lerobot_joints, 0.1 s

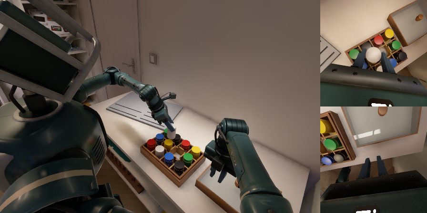R joints 101 48 -100 101 -83 87 -143, 469 -223 1012, 0 0 -100, 26 -97 0, 20. L joints 88 41 -87 120 63 -73 56, 471 75 1019, 48 -24 -84, -46 -89 -1, 42. Torso joints 418. Base. Camera 127 -414 1500, 42 74 -53, 88 -48 2
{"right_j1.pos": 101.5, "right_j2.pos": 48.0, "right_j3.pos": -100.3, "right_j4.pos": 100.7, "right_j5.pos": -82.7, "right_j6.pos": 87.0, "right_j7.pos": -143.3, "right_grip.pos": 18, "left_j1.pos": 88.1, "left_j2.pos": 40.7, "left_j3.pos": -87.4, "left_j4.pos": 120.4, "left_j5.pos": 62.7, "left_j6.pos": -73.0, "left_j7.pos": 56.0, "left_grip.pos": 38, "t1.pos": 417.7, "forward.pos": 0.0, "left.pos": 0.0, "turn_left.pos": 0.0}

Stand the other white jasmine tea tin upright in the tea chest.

{"right_j1.pos": 101.3, "right_j2.pos": 48.0, "right_j3.pos": -100.4, "right_j4.pos": 100.8, "right_j5.pos": -82.9, "right_j6.pos": 86.7, "right_j7.pos": -143.3, "right_grip.pos": 18, "left_j1.pos": 87.3, "left_j2.pos": 32.4, "left_j3.pos": -87.6, "left_j4.pos": 116.8, "left_j5.pos": 61.1, "left_j6.pos": -74.0, "left_j7.pos": 58.5, "left_grip.pos": 29, "t1.pos": 420.0, "forward.pos": -0.2, "left.pos": 0.1, "turn_left.pos": 0.0}
